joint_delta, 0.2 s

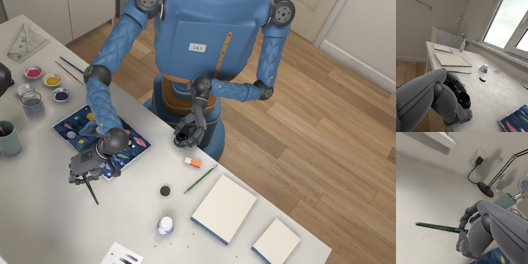R joints 63 35 -38 71 14 -107 97, 644 -458 39, 5 2 -100, 3 -100 -2, 0, tips 17 33 107, 24 53 109, 6 44 64, -13 41 57. L joints 36 5 -74 109 -31 -80 131, 474 -120 32, 46 -70 -55, -83 -55 0, 38, tips 17 -17 123, 25 -68 124, 6 -75 124, -13 -41 58. Torso joints 238. Camera 1209 -352 1138, -55 22 -80, 12 98 18

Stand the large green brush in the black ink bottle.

R502500500499500498498501t502505498i500495497m500501499r500501499 L500500500500500500500485t501491499i500504499m500504499r500499499
